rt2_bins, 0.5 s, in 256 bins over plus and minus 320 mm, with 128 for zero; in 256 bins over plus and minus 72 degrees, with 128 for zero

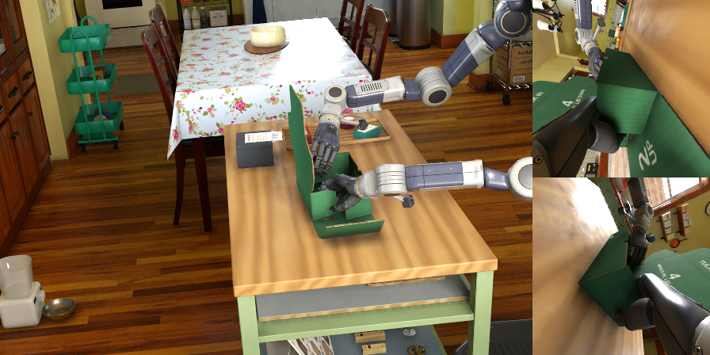R 647 -94 35, 44 26 -86, -10 97 24, 5, tips 12 40 124, 21 59 124, 4 62 124, -12 84 121, -30 82 110. L 640 135 25, 65 -13 -75, -7 97 -23, 0, tips 20 -54 115, 22 -66 125, 4 -70 125, -12 -71 122, -28 -73 109. Base. Camera 778 1797 866, 1 -91 -40, -100 2 -7

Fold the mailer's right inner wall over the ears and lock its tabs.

0 128 128 127 120 128 128 255 128 128 128 128 128 128 128 128 128 128 128 128 128 128 128 128 128 128 128 128 128 255 128 128 128 128 128 128 128 128 128 128 128 128 128 128 128 128 128 128
